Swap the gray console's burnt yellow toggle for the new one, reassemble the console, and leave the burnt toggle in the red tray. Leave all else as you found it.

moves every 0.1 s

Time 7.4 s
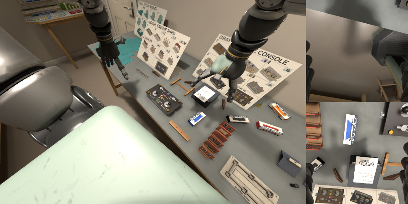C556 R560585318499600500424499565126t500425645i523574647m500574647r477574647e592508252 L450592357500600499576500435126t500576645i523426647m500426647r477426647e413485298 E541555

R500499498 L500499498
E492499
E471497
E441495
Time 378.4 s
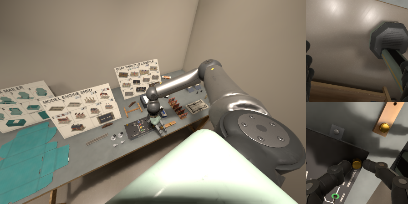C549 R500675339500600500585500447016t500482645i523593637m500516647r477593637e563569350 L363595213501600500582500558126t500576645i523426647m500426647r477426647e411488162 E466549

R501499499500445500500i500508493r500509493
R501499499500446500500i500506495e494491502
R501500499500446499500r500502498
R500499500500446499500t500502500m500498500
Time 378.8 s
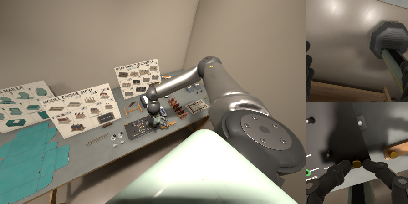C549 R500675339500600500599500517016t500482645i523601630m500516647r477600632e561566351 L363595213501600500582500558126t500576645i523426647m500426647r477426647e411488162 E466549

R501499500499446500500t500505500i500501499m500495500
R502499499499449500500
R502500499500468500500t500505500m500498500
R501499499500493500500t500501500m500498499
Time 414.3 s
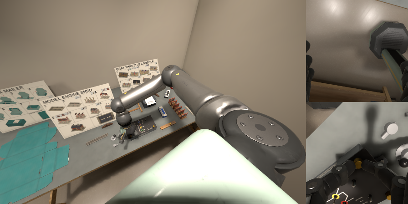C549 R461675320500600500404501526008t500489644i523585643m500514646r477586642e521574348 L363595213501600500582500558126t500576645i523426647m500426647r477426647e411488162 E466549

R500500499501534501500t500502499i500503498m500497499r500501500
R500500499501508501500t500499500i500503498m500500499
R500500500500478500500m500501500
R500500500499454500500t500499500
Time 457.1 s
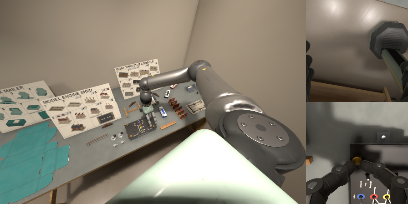C549 R488675360500600500551500414005t500489644i523590639m500511645r477591639e553571352 L363595213501600500582500558126t500576645i523426647m500426647r477426647e412488162 E466549

R503501499500477500500r500504497
R503500499500453500500t500499500m500504501
R503500500500443499500t500499500e494488502
R502500500500442499500t500499500m500502500
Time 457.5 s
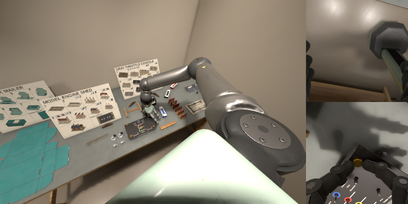C549 R489675360500600500594500465012t500487644i523590640m500516646r477595636e552568352 L363595213501600500582500558126t500576645i523426647m500426647r477426647e411488162 E466549

R502499500500441500500i500501500
R501499500499442500500t500499501i500513489m500500501r500508493
R501498500499441500500m500497501
R502499500500446499500
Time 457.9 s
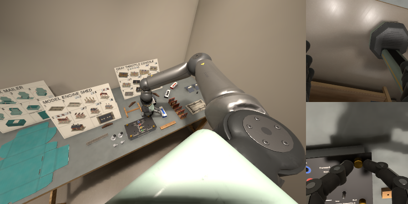C549 R489675360500600500591500542013t500486645i523595635m500516646r477599632e550563352 L363595213501600500582500558126t500576645i523426647m500426647r477426647e411488162 E466549

R501499500500466500500m500495500
R501499499500492500500t500502499m500499499
R500499499500523501500t500505498i500504497m500494497r500499501e500502500
R500500499500547501500t500508497i500501500m500489496r500494505
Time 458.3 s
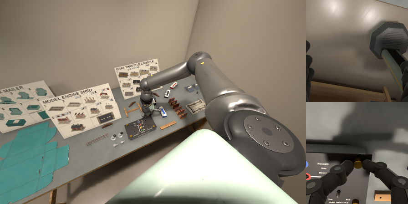C549 R489675360500600500584500554011t500486645i523598633m500515646r477602629e550562353 L363595213501600500582500558126t500576645i523426647m500426647r477426647e411488162 E466549

R500499498501557501500t500509497i500496503m500487495
R500499498501558500500t500507497i500493506r500494505
R499500498500558500500t500507497i500493505m500487495r500494505
R499500498500559501500i500496503r500493505e501509499
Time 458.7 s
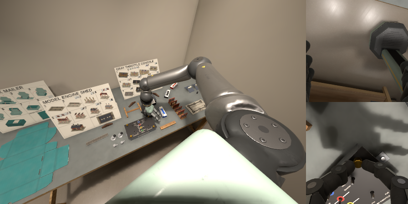C549 R489675360500600500591500460008t500488644i523592638m500514646r477595636e552567352 L363595213501600500582500558126t500576645i523426647m500426647r477426647e411488162 E466549

R499500498500558501500i500497502r500493505
R499500499500554500500t500505498i500497502m500491496r500496503
R500500499500533500500t500502499i500499500m500498499r500502499
R501500499501508500500t500499500i500502499m500501500r500505497
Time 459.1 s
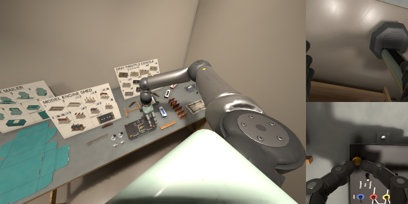C549 R488675360500600500551500414006t500488644i523589640m500512645r477592638e553571352 L363595213501600500582500558126t500576645i523426647m500426647r477426647e411488162 E466549

R502500499500477500500m500503501r500504497
R502500499500453500500t500498500m500503501
R503500500500443499500m500503501r500502499e494489502
R502499500500442499500t500498500m500503500r500504497
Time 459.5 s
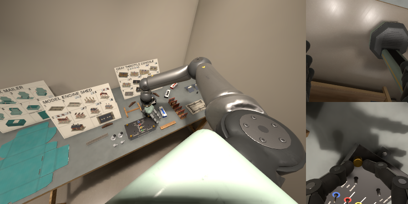C549 R489675360500600500594500466012t500486644i523592638m500516646r477594637e552568352 L363595213501600500582500558126t500576645i523426647m500426647r477426647e411488162 E466549

R502499500499442500500t500498500r500504497
R501499500499442500500t500500501i500511491m500499500r500508493
R501499500500441500500t500503501m500496501
R502499500500446499500e492488501
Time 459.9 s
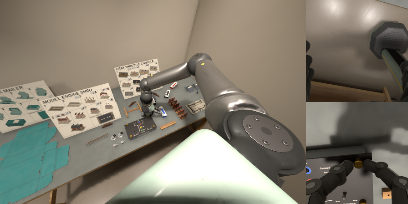C549 R489675360500600500586500551012t500486645i523600631m500516647r477599632e550563352 L363595213501600500582500558126t500576645i523426647m500426647r477426647e412488162 E466549

R502499500500466500500t500505500m500501500
R501499500500492500500t500502499m500496498
R501500499500523500500t500505497i500499501m500491496r500501499
R501500499500547501500t500508496i500495504m500486494r500498502
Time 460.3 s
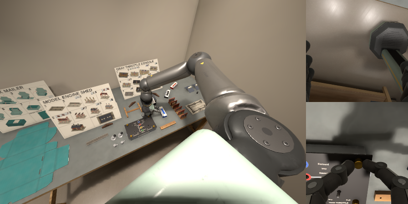C549 R489675360500600500589500546010t500488645i523602630m500515646r477599632e550562353 L363595213501600500582500558126t500576645i523426647m500426647r477426647e412488162 E466549

R500499498500557501500i500492506m500486494r500494504
R500499498500559501500i500493506r500493505e502511499
R499499498501558500500i500494505m500487495r500494505
R499499498501558500500i500493505r500493504
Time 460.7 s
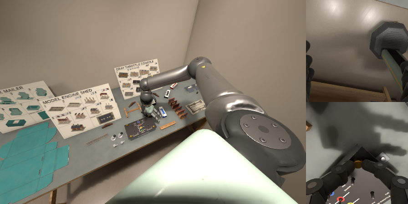C549 R489676360500600500592500460009t500488645i523594636m500514646r477592638e552567352 L363595213501600500582500558126t500576645i523426647m500426647r477426647e411488162 E466549

R499499497500558501500r500493504
R499499497500554501500e501508499
R499500498500534500500t500508497i500495503m500489496r500493504
Ri500495503r500493504
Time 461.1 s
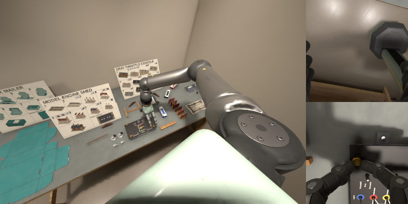C549 R488675360500600500550500413005t500488644i523587641m500511645r477584642e553570352 L363595213501600500582500558126t500576645i523426647m500426647r477426647e411488162 E466549

Ri500495503m500493498r500493503
Rt500504498i500498501m500498500r500499500
Rt500503499i500501499r500502499
R502501500500500500500t500501500i500501499m500499500r500503499
R503501500500496500500t500499500m500500499r500501500
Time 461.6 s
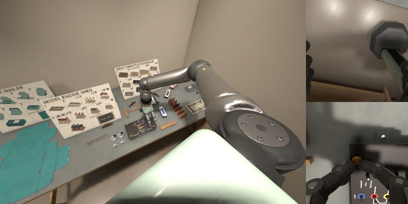C549 R488675360500600500550500413004t500489644i523585642m500511645r477582643e553570352 L363595213501600500582500558126t500576645i523426647m500426647r477426647e411488162 E466549

R503501500500475500500
R503501500500453500500t500499500m500501500
R503501501500442499500t500498500m500501500
R503501502500441499500t500499501i500518487m500504502r500521485e493487502
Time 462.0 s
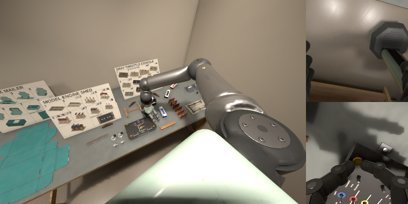C549 R489675360500600500589500454008t500487644i523585642m500513645r477581644e552568352 L363595213501600500582500558126t500576645i523426647m500426647r477426647e411488162 E466549

R502500502500440500500t500502500i500516488m500498500r500520486
R501499502500444500500t500506498i500509493m500492498r500513492
R501499500500465500500t500507497i500495503m500489496r500497502
R501499500500492500500t500507497i500494504m500488496r500494505
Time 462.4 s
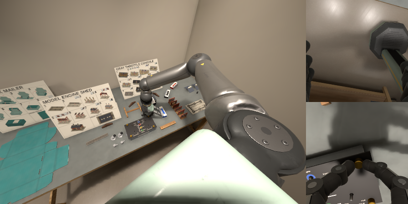C549 R489675360500600500596500527009t500488645i523597633m500515646r477599633e550564352 L363595213501600500582500558126t500576645i523426647m500426647r477426647e411488162 E466549

R500499500500523501500i500495504m500489496r500493505
R500499499500547501500t500504499i500495503m500493498r500498501
R500500499501557501500t500503499i500496503r500502499
R499500499501558500500i500496503m500492497e499509499
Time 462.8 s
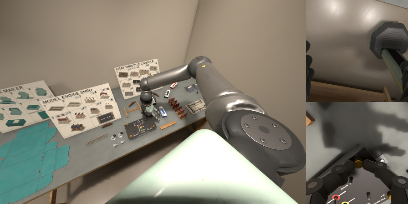C549 R489675360500600500595501470009t500488645i523591638m500515646r477588641e552567352 L363595213501600500582500558126t500576645i523426647m500426647r477426647e411488162 E466549

R499500498500558500500t500505498i500496503m500490496r500504497
R499500498500554501500t500504498i500497502m500492497r500501499
R500500499500534501500t500501499i500500499m500498499r500499500
R501500499500510500500t500499500i500502498m500501501
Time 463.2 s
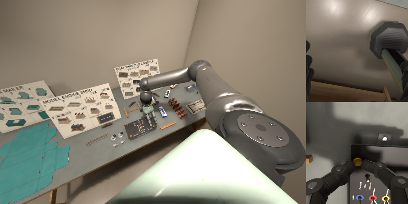C549 R488675360499600500551500414008t500488644i523587640m500514646r477587641e553571351 L363595213501600500582500558126t500576645i523426647m500426647r477426647e411488162 E466549

R502500499500483499500i500503498m500502501r500502499
R502499499500463500500t500499500m500503500
R502499499500455500500t500498500
R503500500500454499500m500503500e494489502
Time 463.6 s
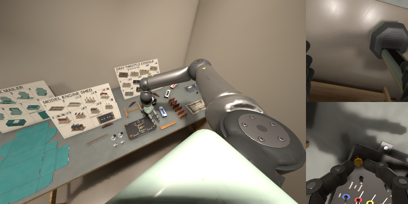C549 R489675360500600500578500437012t500487644i523590638m500516646r477587642e553569352 L363595213501600500582500558126t500576645i523426647m500426647r477426647e412488162 E466549

R501499500500454500500t500498500m500502500
R501499500500454500500t500501500i500512491m500499500r500513490
R502499500500454500500t500504500m500496500r500514488
R501499499499458500500
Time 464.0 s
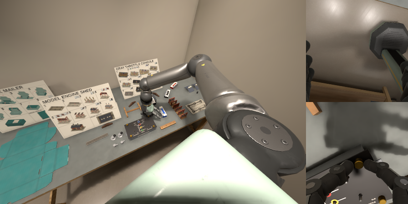C549 R489675360500600500599500511013t500486645i523598633m500517646r477596635e551564352 L363594213501600500582500558126t500576645i523426647m500426647r477426647e412488162 E466549

R501499499500474500500t500504500m500496500
R501499500500494500500t500501500m500497499
R501500500500518500500t500503498i500499502m500491497r500503498
R500500499500537500500t500507496i500496504m500487494r500499501
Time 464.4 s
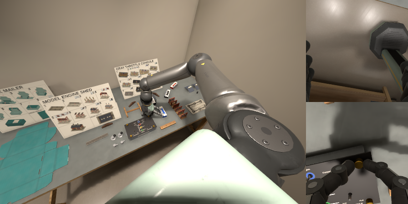C549 R489675360500600500596500528011t500488645i523602629m500516647r477598633e551564352 L363594213501600500582500558126t500576645i523426647m500426647r477426647e412488162 E466549

R500500499501545500500i500494505r500495504
R500499499501546501500t500508497i500494505m500487495r500493506e502507499
R500499499500546501500i500494505r500493505
R500499498500546501500i500493505r500495504
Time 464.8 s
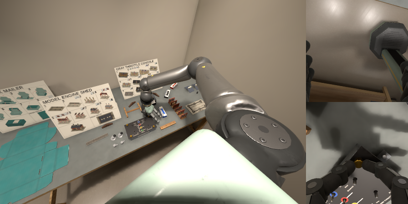C549 R489675360500600500589500455009t500489644i523596635m500515646r477592638e552568352 L363595213501600500582500558126t500576645i523426647m500426647r477426647e411488162 E466549

R500499498500545500500r500497502
R500500498500542500500t500505498m500491497
R500500498500526500500t500502499i500502498m500497499r500501499
R500500498500506500500t500500499i500505497m500501500
